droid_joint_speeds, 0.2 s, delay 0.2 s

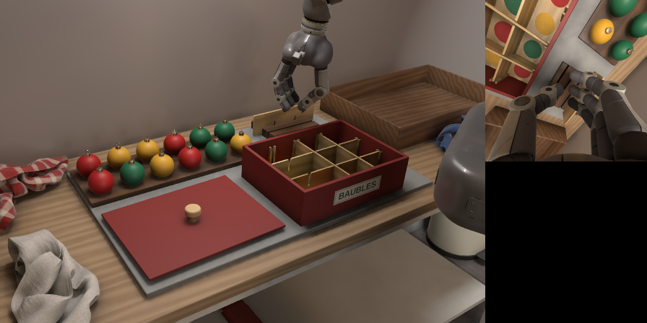R joints 18 42 -18 100 17 43 -70, 569 -298 141, 13 2 -99, 99 7 13, 8, tips 0 -17 176, 30 15 178, 0 15 178, -30 15 178. Torso joints 817. Base. Camera 92 783 628, 44 -75 -49, -86 -52 3

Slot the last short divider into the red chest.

[-0.17, 0.33, -0.36, -0.53, 0.12, 0.39, 0.55, 0.95, 0.000, 0.000, 0.000, 0.000, 0.000, 0.000, 0.000, 0.000, 0.000, 0.000, 0.000, 0.000, -0.008, 0.000, 0.000, 0.00]
